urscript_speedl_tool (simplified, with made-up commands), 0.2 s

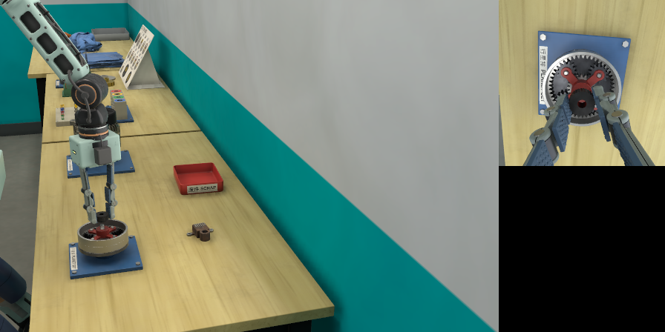R -336 584 1273, 1 100 -1, 80 0 59, 30. Base. Camera 1486, 0 35 94, 100 -1 0

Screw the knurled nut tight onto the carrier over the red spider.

speedl(in_tool([0.001, -0.001, 0.026, 0.00, 0.00, 0.00]), a=5)
rq_move(223)
set_base([0.000, 0.000, 0.00])
